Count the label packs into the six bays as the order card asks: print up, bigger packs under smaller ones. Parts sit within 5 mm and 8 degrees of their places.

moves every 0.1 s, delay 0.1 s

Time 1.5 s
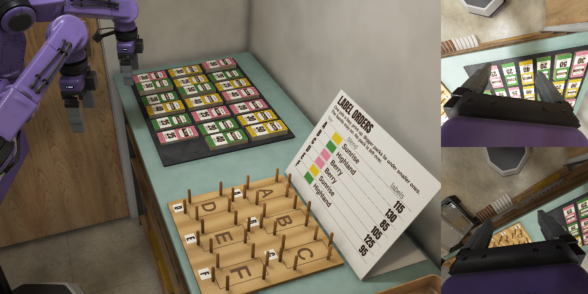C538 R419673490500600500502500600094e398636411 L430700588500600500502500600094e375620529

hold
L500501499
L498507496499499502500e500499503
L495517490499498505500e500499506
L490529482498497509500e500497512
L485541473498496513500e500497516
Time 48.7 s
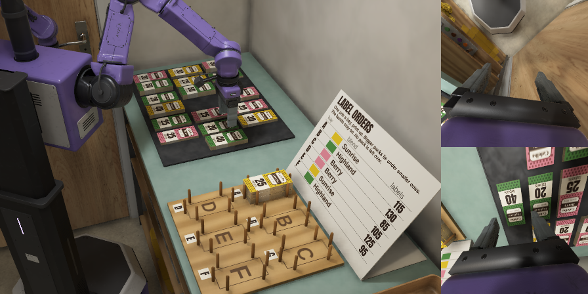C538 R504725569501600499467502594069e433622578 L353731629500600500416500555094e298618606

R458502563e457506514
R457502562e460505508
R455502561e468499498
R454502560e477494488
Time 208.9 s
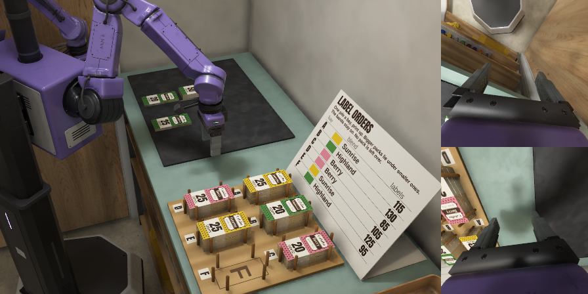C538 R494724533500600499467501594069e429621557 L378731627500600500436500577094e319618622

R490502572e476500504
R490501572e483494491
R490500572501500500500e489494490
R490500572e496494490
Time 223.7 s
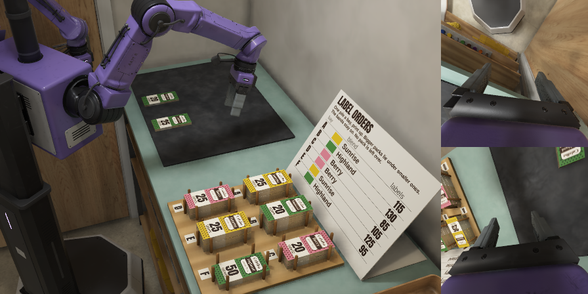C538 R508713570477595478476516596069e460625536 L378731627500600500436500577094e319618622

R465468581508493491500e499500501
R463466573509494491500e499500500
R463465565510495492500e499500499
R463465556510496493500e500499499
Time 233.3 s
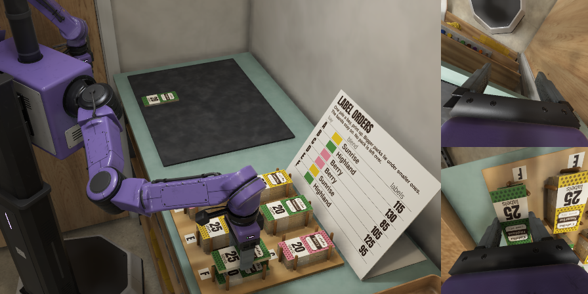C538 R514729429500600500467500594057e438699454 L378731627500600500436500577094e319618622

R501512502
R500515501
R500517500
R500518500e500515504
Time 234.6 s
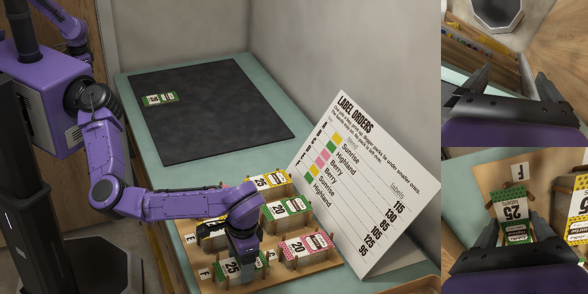C538 R514739430500600500467500594069e438707456 L378731627500600500436500577094e319618622

R500480503
R500468515
R498462529e493474492
R496465547e488475492
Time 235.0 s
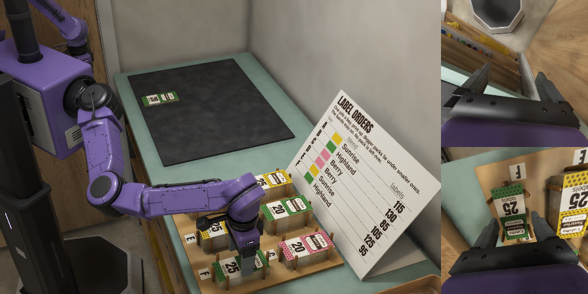C538 R514731433500600500467500594069e437701454 L378731627500600500436500577094e319618622

R494473560e486478493
R493484569500500500500e485481494
R492492573e490484496
R491497575e492486497
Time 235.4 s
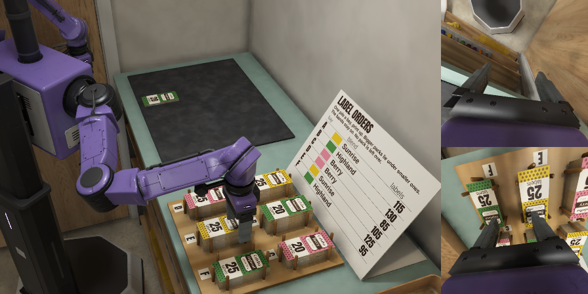C538 R512724453501600499467501594069e432695452 L378731627500600500436500577094e319618622

R489500576e496487498
R487501575e501487499
R486502575e505488500
R485501575e510489501
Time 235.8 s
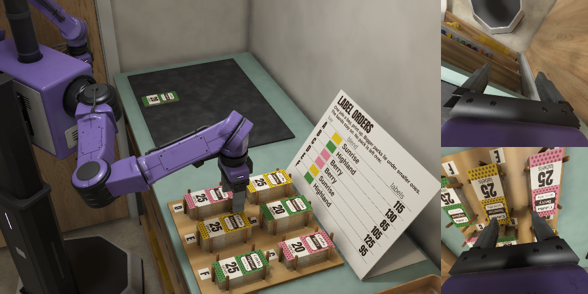C538 R509724474500600499467501594069e431691452 L378731627500600500436500577094e319618622

R484501575e515488502
R483501575e520487504
R482501574e526488506
R481501574
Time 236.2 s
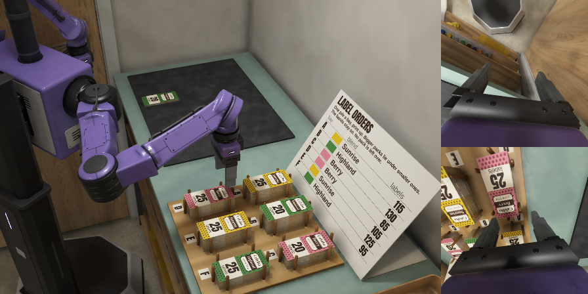C538 R504724500500600499467501594069e437686452 L378731627500600500436500577094e319618622

R480501573
R479501573
R477501573
R476501573
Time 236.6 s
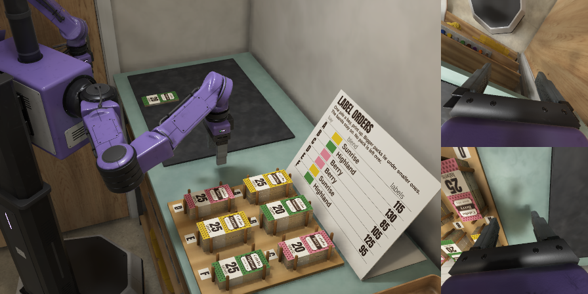C538 R497724523500600499467501594069e449682456 L378731627500600500436500577094e319618622

R475501572
R474501572
R472501571
R471501571
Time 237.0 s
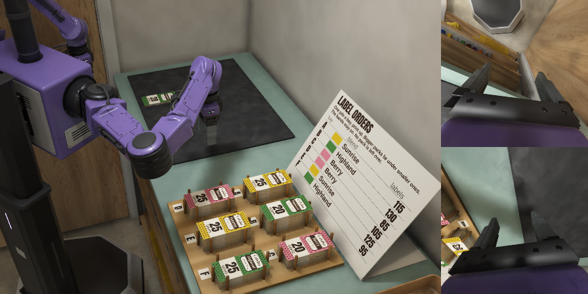C538 R489725546500600499467501594069e466680467 L378731627500600500436500577094e319618622

R470501571
R468500571
R467500570
R466500569
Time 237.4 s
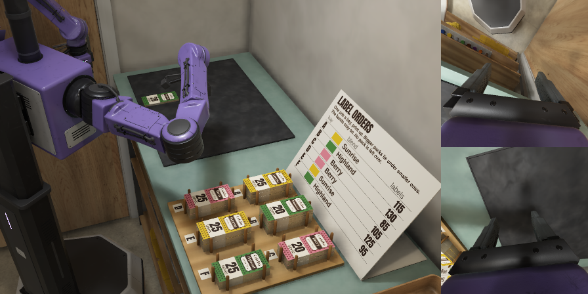C538 R481725565500600499467501594069e479682480 L378731627500600500436500577094e319618622

R465500569
R465500568
R464500568
R462501567e509505581
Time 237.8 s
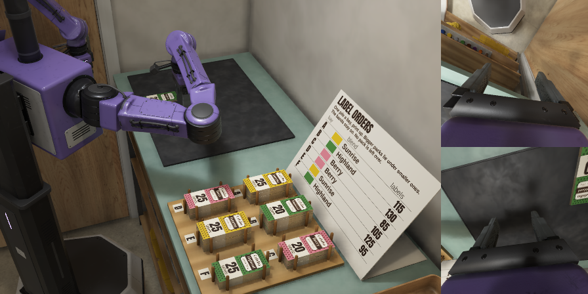C538 R469725590500600499467501594069e492687511 L378731627500600500436500577094e319618622

R461501566e502505579
R460503565e495505578
R460506564e489503574
R461513560e484508568
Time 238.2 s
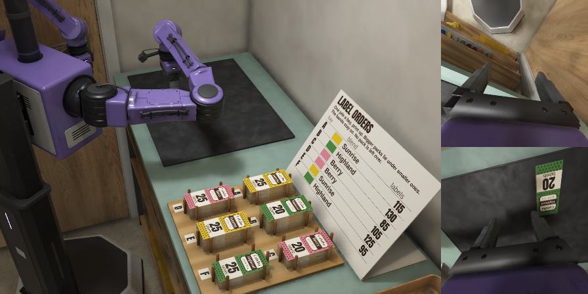C538 R457726610500600499467501594069e492688537 L378731627500600500436500577094e319618622

R464519553e482510558
R473523539e484515541
R483524524
R493518512
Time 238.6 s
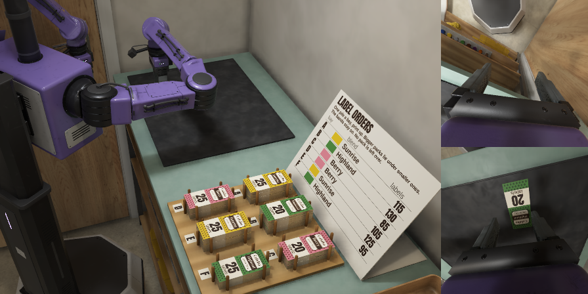C538 R447733624500600499467501594069e487692552 L378731627500600500436500577094e319617622

R498512504
hold
hold
hold
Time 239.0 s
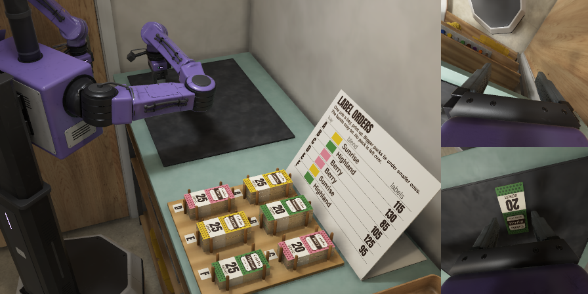C538 R446736625500600500467500594069e486693553 L378731627500600500436500577094e319617622

hold
R499506500
R499513500
R498518500
R499519500e499514498
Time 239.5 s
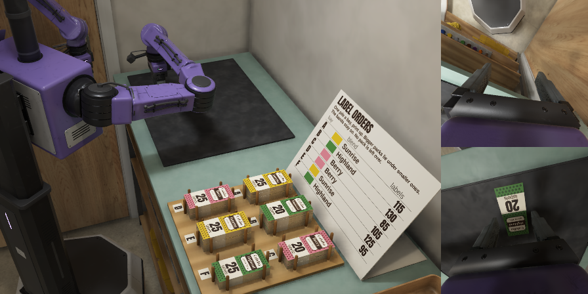C538 R446739625500600500467500594069e486695553 L378731627500600500436500577094e319617622

R499518500
R500517499
R500513500
hold
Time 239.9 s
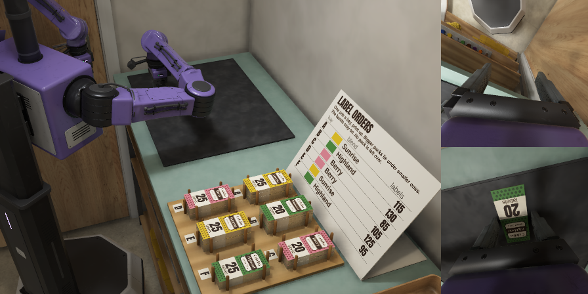C538 R446745625500600500467500594069e486699552 L378731627500600500436500577094e319618622

R500504500
hold
hold
R500500500500500500460
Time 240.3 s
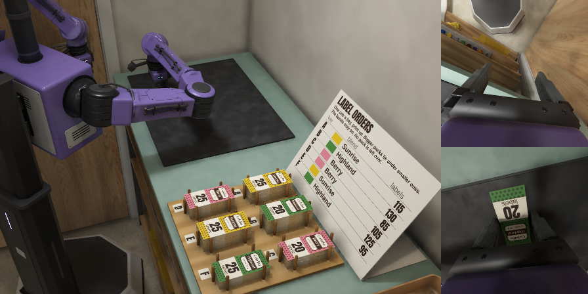C538 R446746625500600500467500594069e486699552 L378731627500600500436500577094e319618622

R500500500500500500460
R500500500500500500460
R500500500500500500490
R500498500500500500490
R500490500500500500490
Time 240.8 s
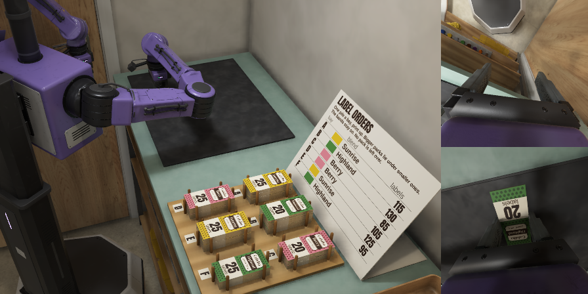C538 R446746625500600500467500594057e486699552 L378731627500600500436500577094e319618622

R501479499e502490500
R504464494e505481496
R509453486e508475489
R519451472
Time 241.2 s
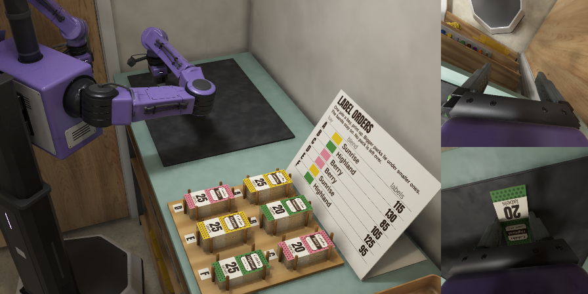C538 R446739625500600500467500594057e486697552 L378731627500600500436500577094e319618622

R528456459
R535468447e517481443
R539480440e514489432
R540490436e509497426
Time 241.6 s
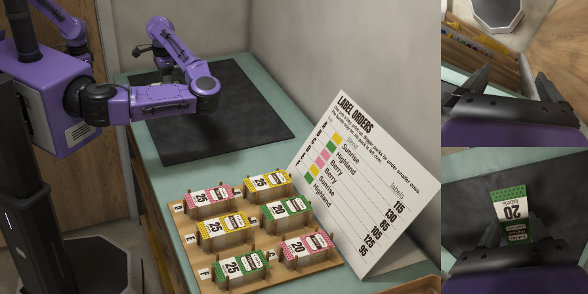C538 R455725612500600501467499594057e491688541 L378731627500600500436500577094e319618622

R540495434e503497421
R538499433e496497419
R538500432e487494418
R536500432e481492418
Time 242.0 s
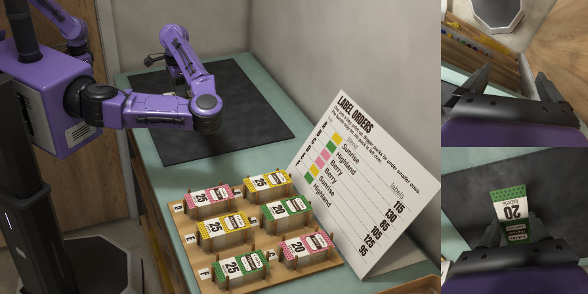C538 R469723589500600501467499594057e492686510 L378731627500600500436500577094e319618622

R536501431
R534501431
R533501430
R532500429
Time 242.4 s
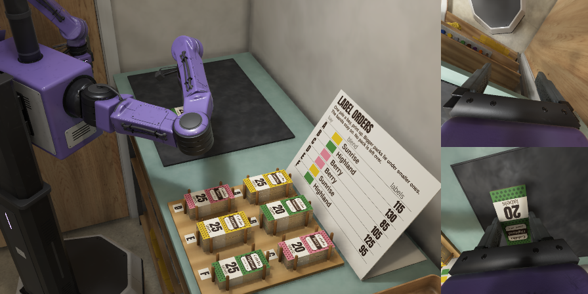C538 R480724567500600501467500594057e482683484 L378731627500600500436500577094e319618622

R531500429e446490437
R530500428e443491445
R528500428e442495452
R527500427
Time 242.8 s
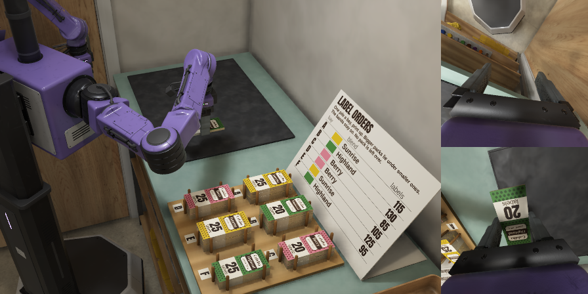C538 R489724545500600501467499594057e464680465 L378731627500600500436500577094e319618622

R526500427
R525501426
R524501425
R523501425
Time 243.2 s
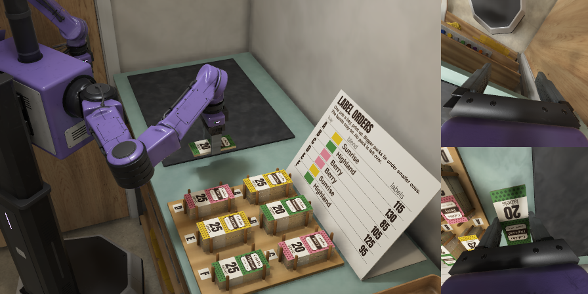C538 R497724522500600501467499594057e447682456 L378731627500600500436500577094e319618622

R521500424e462514488
R519500424e467515491
R518500424e473515494
R517501424e478515496
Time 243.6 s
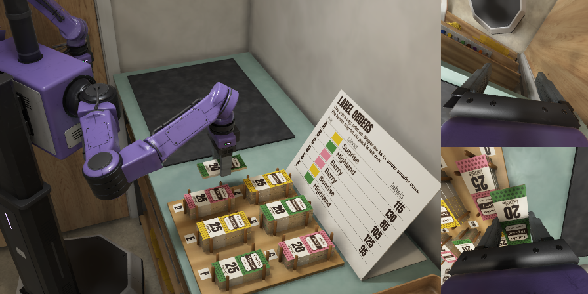C538 R504724498500600501467499594057e436687452 L378731627500600500436500577094e319618622

R516501424e482513497
R515501423e489513499
R513500423e493514500
R512500423
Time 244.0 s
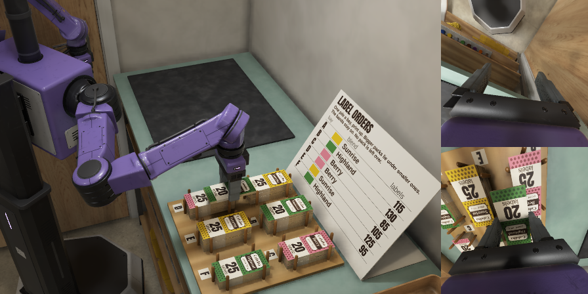C538 R509724474500600501467499594057e431691451 L378731627500600500436500577094e319618622

R510501423
R509501422
R508502423e511510503
R507503427e515513505
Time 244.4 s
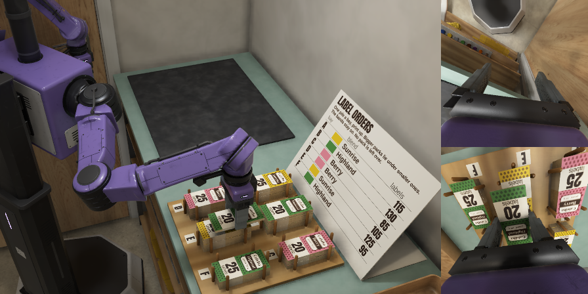C538 R512724453500600501467499594057e431694452 L378731627500600500436500577094e319618622

R505506436
R503508450
R502510465
R501509480
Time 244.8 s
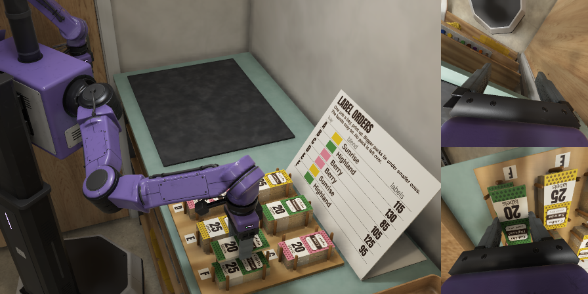C538 R514727432500600501467499594057e437698454 L379731627500600500436500577094e319617622

R500506491
hold
hold
hold
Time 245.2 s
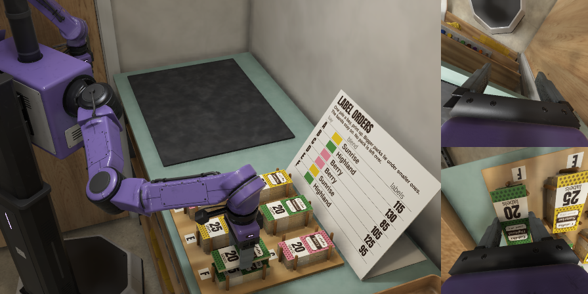C538 R514728430500600500467500594057e438700454 L378731627500600500436500577094e319617622

R500504500
R501508500
R501514500
R501518500
R500519500e500516504
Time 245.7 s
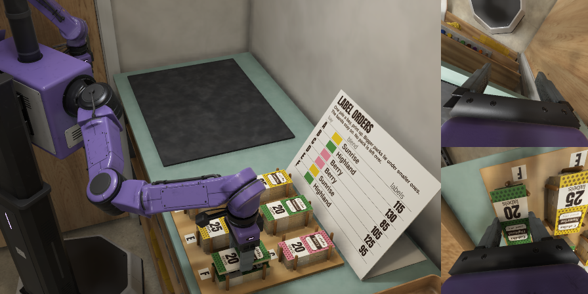C538 R514732430500600500467500594057e438702455 L378731627500600500436500577094e319617622

R500517500
R500512500
R500507500500500500512
hold
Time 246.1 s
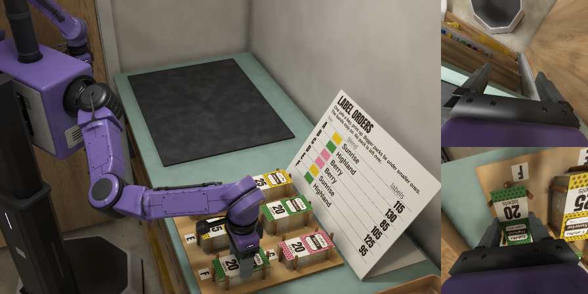C538 R514737430500600500467500594057e438706456 L378731627500600500436500577094e319618622

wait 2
R500499500
R500491500
R499481501
R497467503
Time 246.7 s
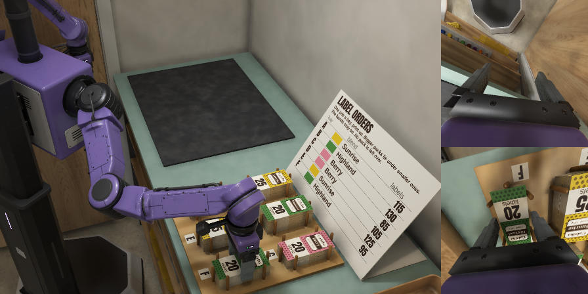C538 R514736429500600500467500594069e438704455 L378731627500600500436500577094e319618622

R495459505
R495466505e490466492
Re489462492
Re487457493
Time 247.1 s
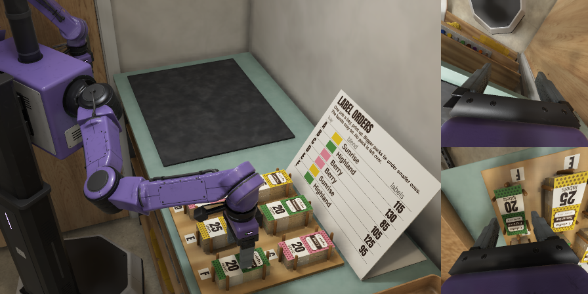C538 R513724431500600500467500594069e435694453 L378731627500600500436500577094e319617622

Re487454496
Re491451498
Re492450502
Re496450505
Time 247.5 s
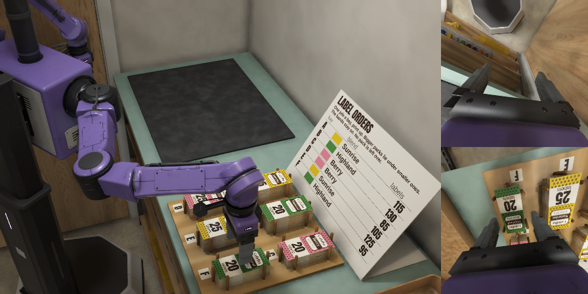C538 R513724431500600500467500594069e432679452 L378731627500600500436500577094e319617622

Re499449509
Re503449513
Re508450516
Re511452520
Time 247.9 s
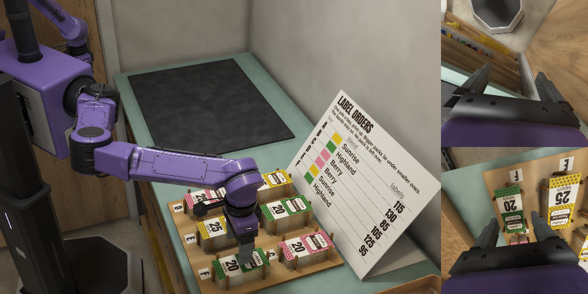C538 R513724431500600500467500594069e433663455 L378731627500600500436500577094e319618622

R499499500500499500500e514455522
R499500500e517458525
Re520462527
Re523466529
